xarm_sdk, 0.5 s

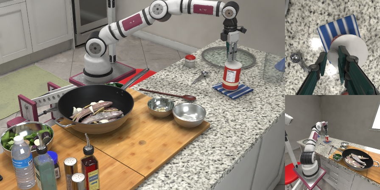R 911 339 180, 7 13 -99, 85 -52 0, 22. Camera 1673 -1287 955, -55 67 -50, 77 64 2
arm.set_servo_cartesian([911.1, 339.4, 179.7, -179.8, -8.4, 58.4])
arm.set_gripper_position(156)

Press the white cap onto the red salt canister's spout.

arm.set_servo_cartesian([911.6, 339.5, 181.5, -179.7, -8.2, 58.4])
arm.set_gripper_position(0)
